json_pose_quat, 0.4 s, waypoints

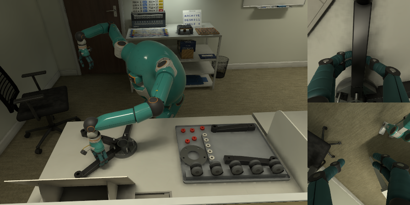R 284 -472 192, 1 0 -100, -35 94 0, 67, tips 0 -43 145, 12 41 147, -12 42 147. L 622 309 28, 3 3 -100, 11 -99 -3, 26, tips 0 22 145, 12 -20 146, -12 -21 146. Base. Camera 857 1049 872, -52 -64 -56, -76 65 -3
{"right": {"position": [0.284, -0.472, 0.192], "rotation": [0.003, -0.177, 0.984, -0.001], "gripper": 0.067, "thumb": [0.000, -0.043, 0.145], "index": [0.012, 0.041, 0.147], "middle": [-0.012, 0.042, 0.147]}, "left": {"position": [0.622, 0.309, 0.028], "rotation": [0.016, -0.998, -0.055, -0.016], "gripper": 0.026, "thumb": [0.000, 0.022, 0.145], "index": [0.012, -0.020, 0.146], "middle": [-0.012, -0.021, 0.146]}, "base": [0.000, 0.000, 0.000]}

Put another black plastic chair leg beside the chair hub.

{"right": {"position": [0.284, -0.472, 0.193], "rotation": [0.002, -0.177, 0.984, 0.001], "gripper": 0.068, "index": [0.012, 0.042, 0.147]}, "left": {"rotation": [0.016, -0.998, -0.061, -0.016], "gripper": 0.033, "thumb": [0.000, 0.027, 0.145], "index": [0.012, -0.024, 0.146], "middle": [-0.012, -0.025, 0.146]}, "base": [-0.001, 0.000, 0.000]}
